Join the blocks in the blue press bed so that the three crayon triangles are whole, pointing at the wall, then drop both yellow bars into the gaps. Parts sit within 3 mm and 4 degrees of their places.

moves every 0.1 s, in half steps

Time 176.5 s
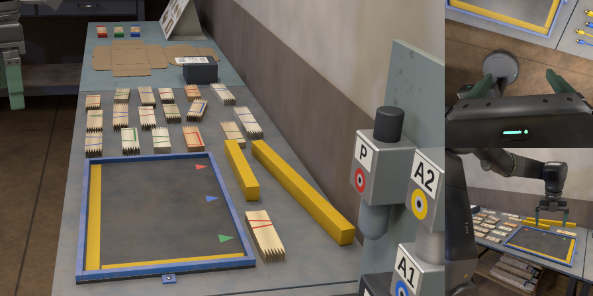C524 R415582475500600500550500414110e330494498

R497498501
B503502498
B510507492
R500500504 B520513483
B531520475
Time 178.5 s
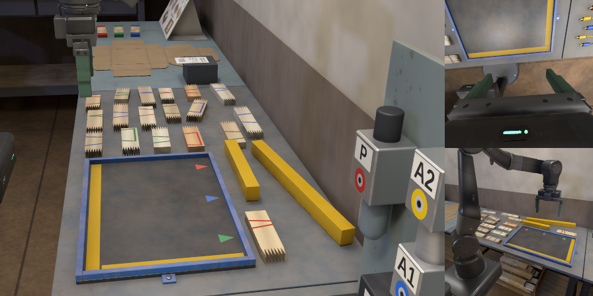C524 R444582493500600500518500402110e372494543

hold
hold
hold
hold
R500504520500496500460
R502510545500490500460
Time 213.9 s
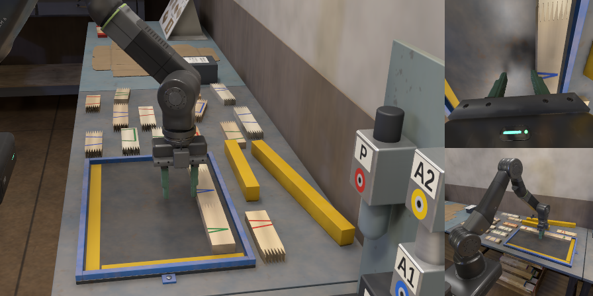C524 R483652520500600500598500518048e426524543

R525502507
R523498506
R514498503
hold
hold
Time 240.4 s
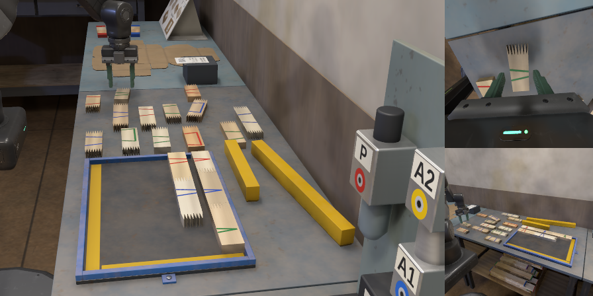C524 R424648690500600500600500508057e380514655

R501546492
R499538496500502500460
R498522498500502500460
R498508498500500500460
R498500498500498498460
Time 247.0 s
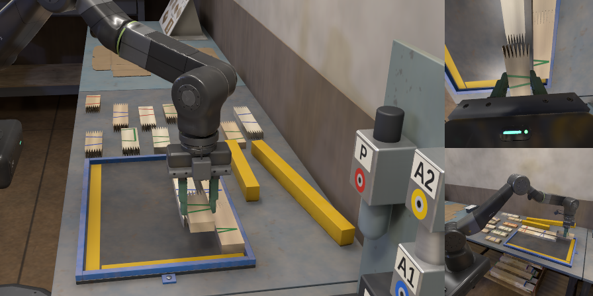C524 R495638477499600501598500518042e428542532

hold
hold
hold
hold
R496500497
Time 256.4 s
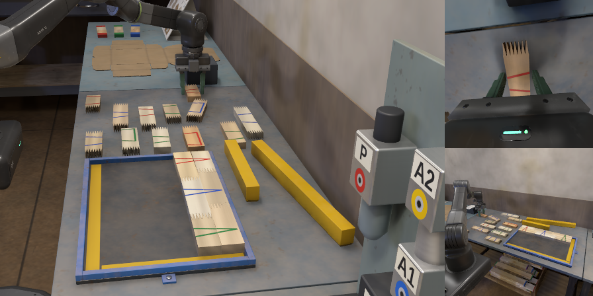C524 R481655701500600500599500517044e414559649

R498498498500500500460
R498498498500500500490
R498498498500500500490
R498498498500500500490
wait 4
R498476498
R499452496
R498422489500504498500
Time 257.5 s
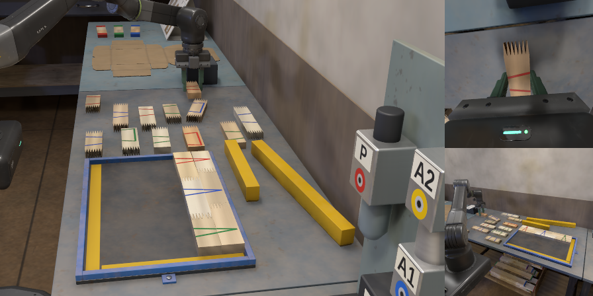C524 R481651701500600500599500517042e413557648

R496410475500514500500
R493430436500538500500
R490466395500562500500
R488488374500574500500
R487496370500578500500
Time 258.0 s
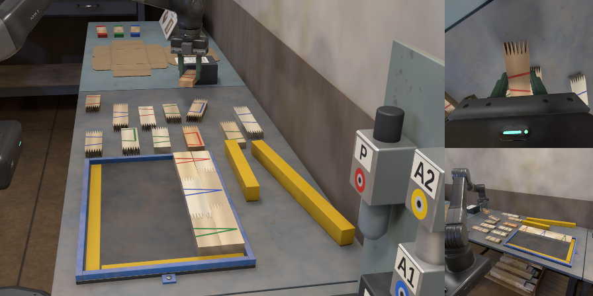C524 R480637685500600500598500483042e410536636

R488498372500578500500
R488496372498576502500
R488498372498576502500
R488498374500576500500
R488498374500576500500
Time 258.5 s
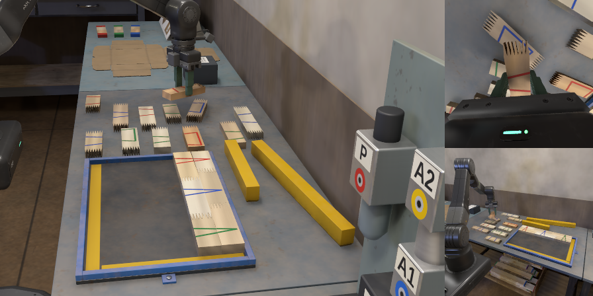C524 R477637651500600500562500422042e409522618

R488498372500576500500
R488498372500576500500
R488496372498576500500
R488498372498576500500
R488498374500576500500
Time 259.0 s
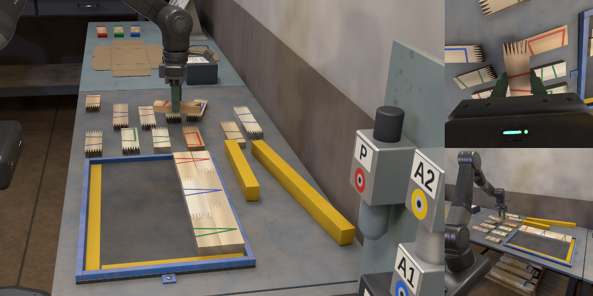C524 R474637613500600500489500401042e408514601

R488498374500578500500
R488498374500578502500
R488498372498576500500
R488498372498576500500
R488498374500576500500
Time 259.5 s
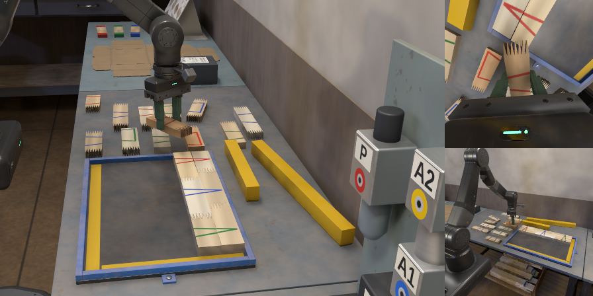C524 R471637579500600500426500433042e408510584

R489500378500574500500
R490510395498564500500
R491522415498552500500
R495532448498532500500
R496536477500514500500
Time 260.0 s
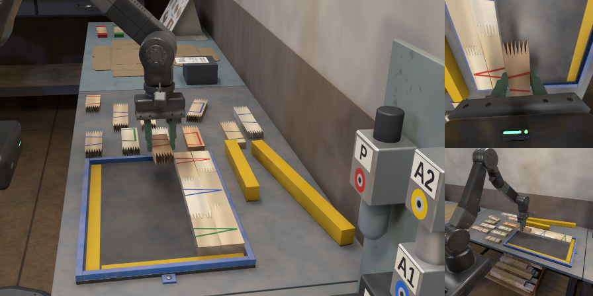C524 R470640554500600500402500479042e412512572

R497522493
hold
R498498502
hold
hold
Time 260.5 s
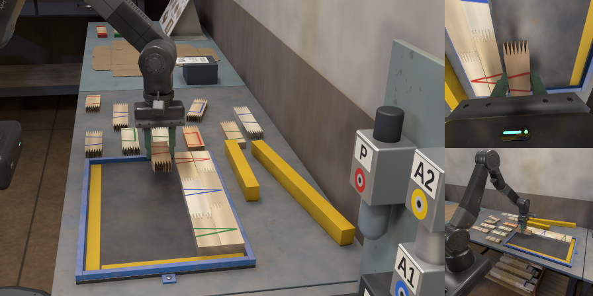C524 R469644553500600500402500482042e413514571

hold
R499498504
hold
hold
hold
R498514502
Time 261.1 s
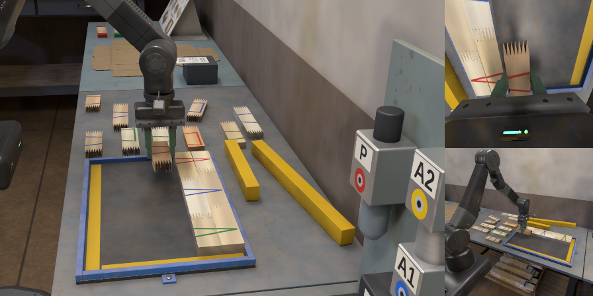C524 R470645553500600500402500482042e414514571

R498530502
R498538502
R497536504
R496524509
R495510515500500500510
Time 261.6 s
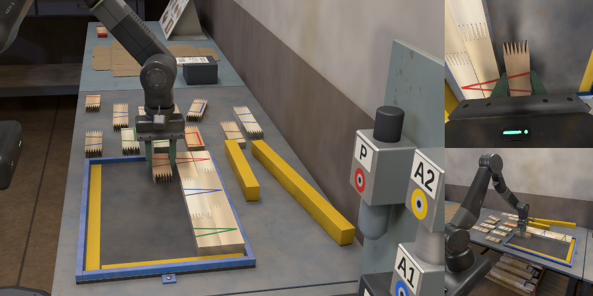C524 R469653554500600500402500482042e419518572

R494500513500500500506
hold
hold
R497498504500500500500
hold
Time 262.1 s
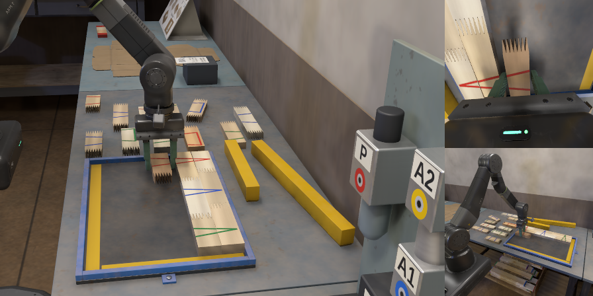C524 R469653556500600500402500482048e419518573

hold
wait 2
R498478500
R498454502500500500509
R494430513
R486418532
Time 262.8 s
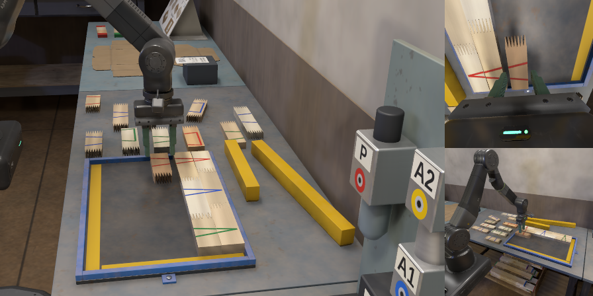C524 R469645557500600500402500482048e413513573

R470438566
R456470598
R449492615500502500500
R449498617
R447498614
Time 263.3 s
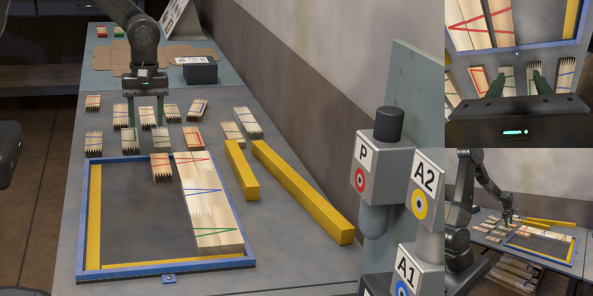C524 R458636581500600500402500483057e400505585

R447500614
R447500614
R449500615
R449500615502502500500
R449498617
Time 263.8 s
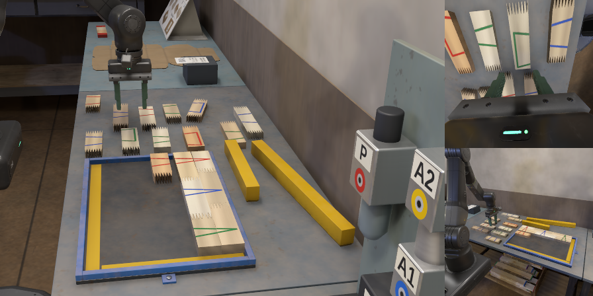C524 R444636612500600500401500483057e390503599

R449498617
R449502613
R455516602
R463530585
R479540551
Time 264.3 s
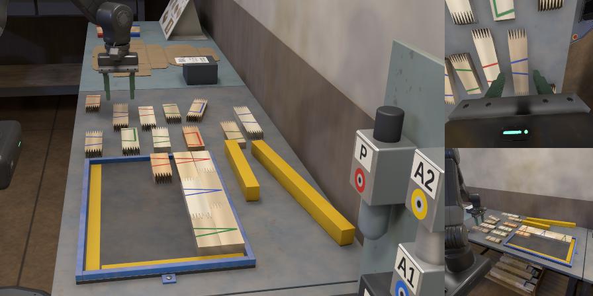C524 R431641642500600500401500484057e384506614

R492540521
R497524504502502500500
R498508498
R499500496500500500500
hold
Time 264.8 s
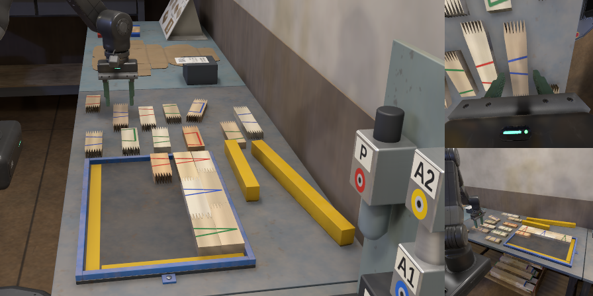C524 R431645643500600500401500484057e387509618

R500502498
R501520496
R501538492
R499544494
R499538496500500500460
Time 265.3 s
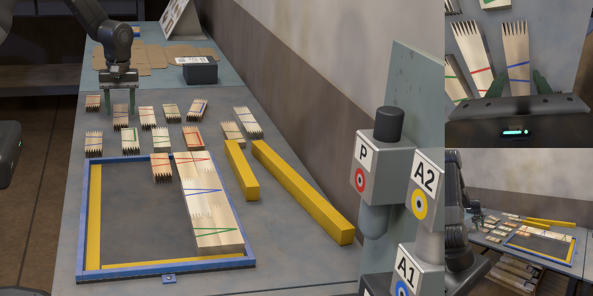C524 R431653642500600500401500484057e390512622

R498522498500500500460
R498508498500500500460
hold
hold
R498498498502500500460
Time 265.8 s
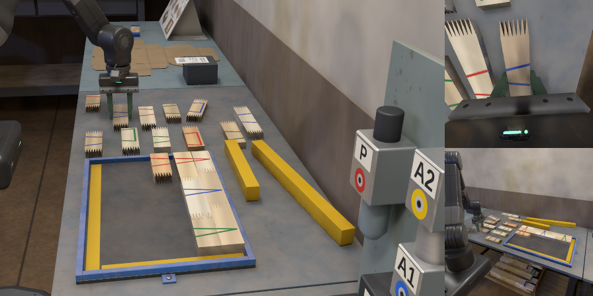C524 R431655642500600500401500484042e392514624

R500498498500500500490
R500498498500500500490
R498498500500500500490
hold
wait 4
R499498496
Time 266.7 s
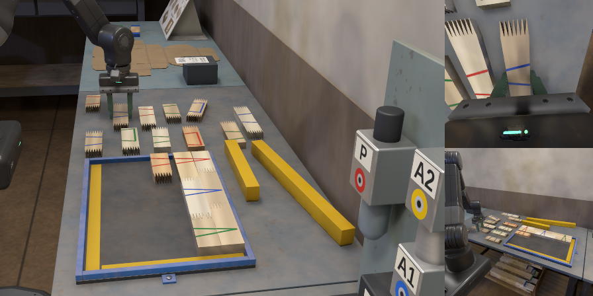C524 R431655642500600500401500484042e392514624

R499498494
hold
hold
hold
R498478500
R498454498
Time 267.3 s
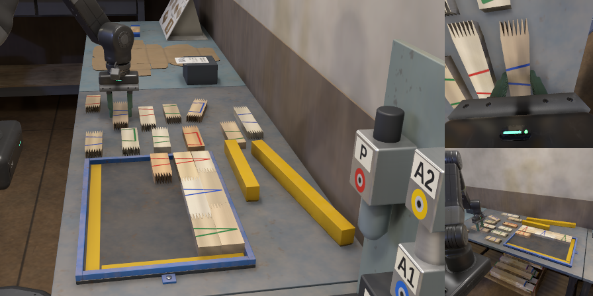C524 R431652642500600500401500484042e391513623

R502426490
R507412473
R519432436
R532466400500500500500
R541490381
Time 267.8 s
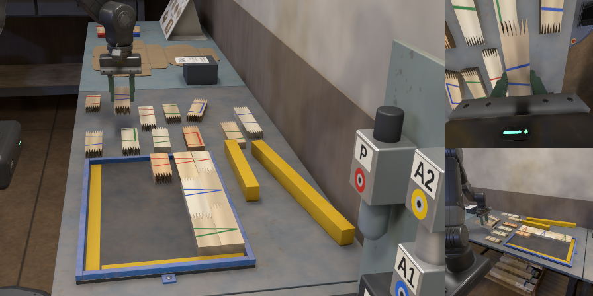C524 R436637626500600500401500484042e385504607

R542498379
R542500379
R542498379
R542500379498498498500
R542500379
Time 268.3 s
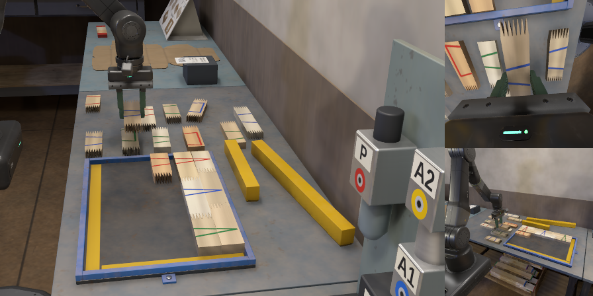C524 R448637594500600500401500483042e393503593

R542500379
R542498379
R542500379
R542500379
R544500380500498500500
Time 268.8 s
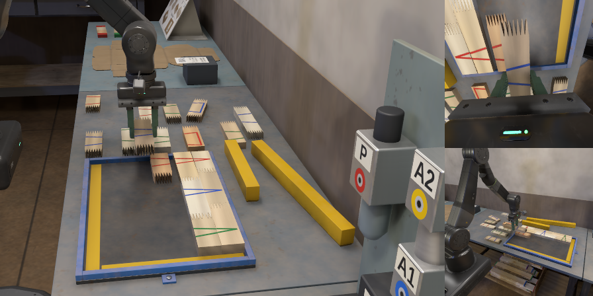C524 R459637562500600501401500483042e401506578

R542500379
R542500379
R542500379
R542498379
R539500383
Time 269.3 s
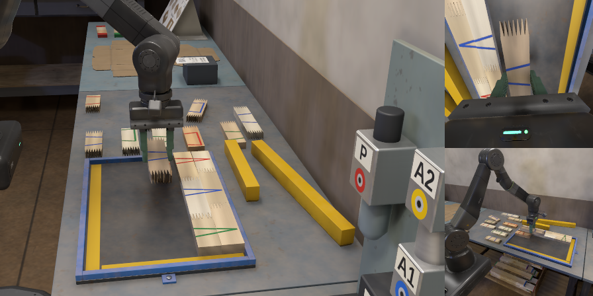C524 R470637533500600501402500482042e411513561

R535510393
R531522408
R520532443498498500500
R509534475
R501522496
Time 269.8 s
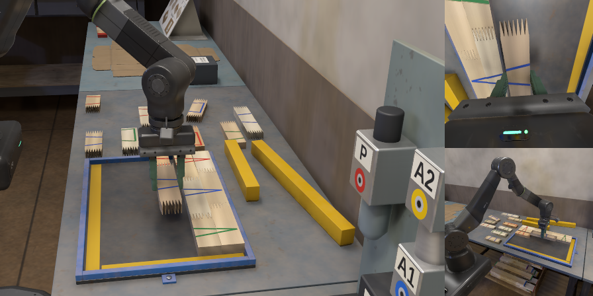C524 R477644513500600500402500481042e419522549

hold
hold
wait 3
R497498504
R497498506
hold
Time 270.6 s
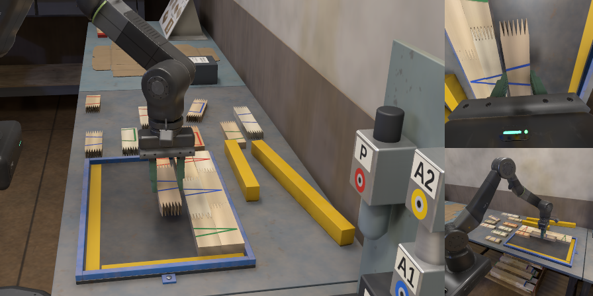C524 R477645513500600500402500481042e420523549

hold
hold
R498516502
R498534502
R499540506
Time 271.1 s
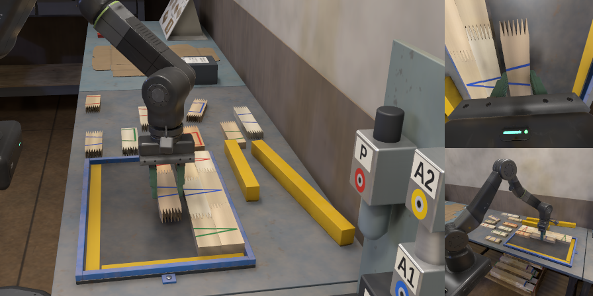C524 R477650513500600500402500482042e421525549

R498532512
R494516521
R493504527
R493498529
R493498525500500500510
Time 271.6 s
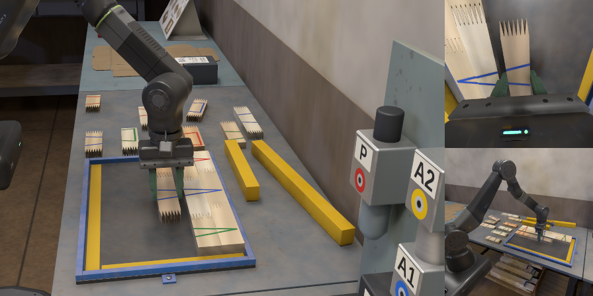C524 R476653519500600500402500482042e423526551

R495500515500500500506
hold
hold
hold
hold
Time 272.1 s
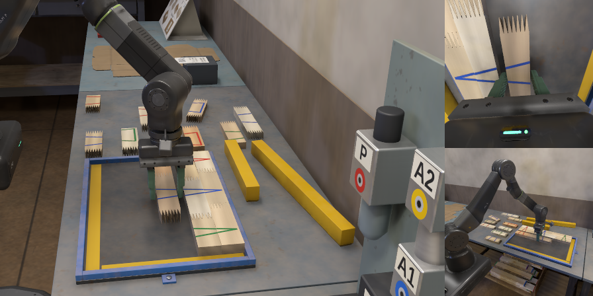C524 R476653521500600500402500481048e423525552

hold
hold
hold
R498476502
R497452504500500500509
R495428515
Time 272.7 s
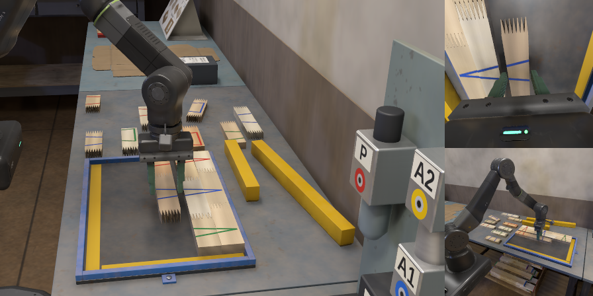C524 R475649520500600500402500481048e421523553

R494418533
R489438571
R485468607500502500500
R482490625
R481496627
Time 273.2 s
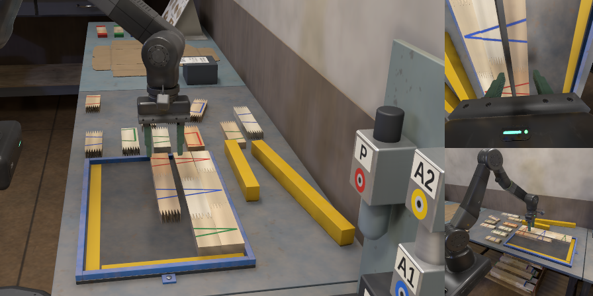C524 R473636541500600500402500482057e411513566

R482500625
R482498625
R482498625
R480498624502502498500
R482500625
